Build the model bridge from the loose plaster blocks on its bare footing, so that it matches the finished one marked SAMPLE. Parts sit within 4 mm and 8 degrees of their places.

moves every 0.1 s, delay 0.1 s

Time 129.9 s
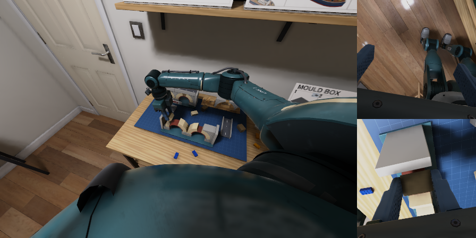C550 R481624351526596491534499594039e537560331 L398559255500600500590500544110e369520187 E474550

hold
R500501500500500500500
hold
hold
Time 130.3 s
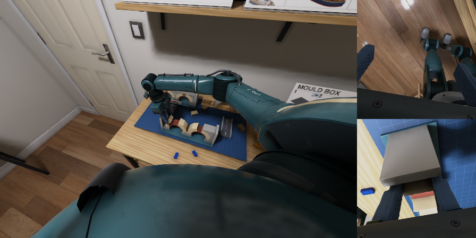C550 R480626351528595490534500594039e535561331 L398559255500600500590500544110e368520187 E474550

R500505500
R500509499
R500510499501500500500
R501507500
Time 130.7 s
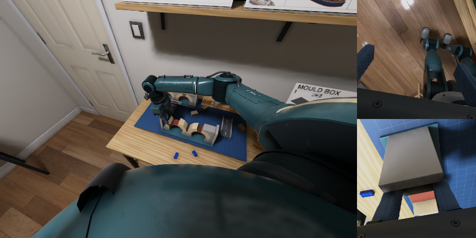C550 R481628350528595490534500594039e535562331 L398559255500600500590500544110e368520187 E474550

R501505500
R500504500
hold
hold
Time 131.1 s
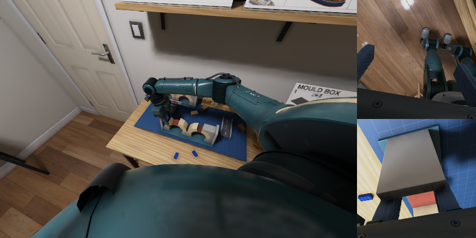C550 R481630350528595491534499594039e535563330 L398559255500600500590500544110e368520187 E474550

hold
hold
hold
hold
R500500500500500500514
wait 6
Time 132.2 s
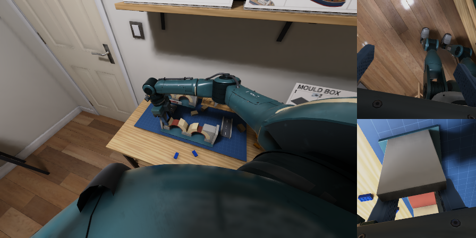C550 R481630350528595491534499594053e535563330 L398559255500600500590500544110e368520187 E474550

R501493500
R501482500
R505471503501505503500
R513463508503513507500
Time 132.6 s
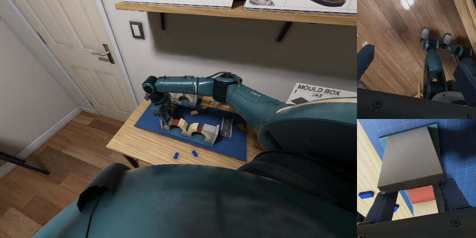C550 R481625350528596491535499594053e538561331 L398559255500600500590500544110e368520187 E474550

R525468516505520510500
R536481522506524511500
R543497526508526512500e559495493
R546508528510527512500
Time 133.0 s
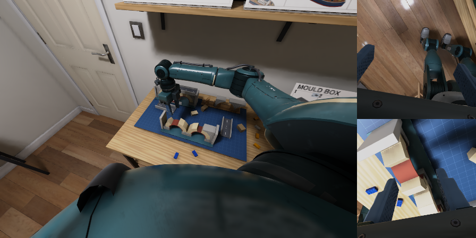C550 R491615357513599492558499582053e554558332 L398559255501600500590500544110e368520187 E474550

R546518529511527510500
R544524529511527509500
R539528525511525507500
R531530520511522505500
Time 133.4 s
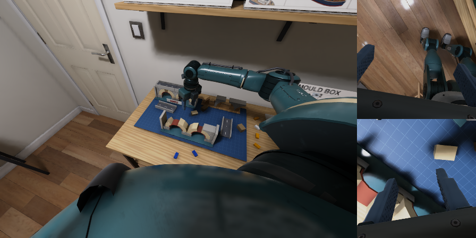C550 R510621369496600506585500552053e576558325 L398558255500600500590500544110e368520187 E474550

R520527513509516504500
R510522506506510502500
R503514502503505501500
hold
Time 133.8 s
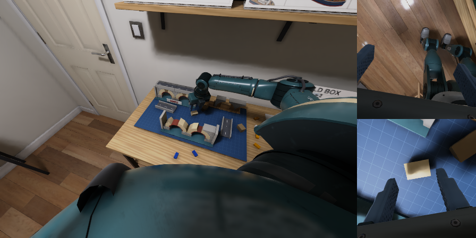C550 R520632375493598520596501529053e583561320 L398558255500600500590500544110e368520187 E474550

hold
R500501500
R500507501
R500513501501500499500
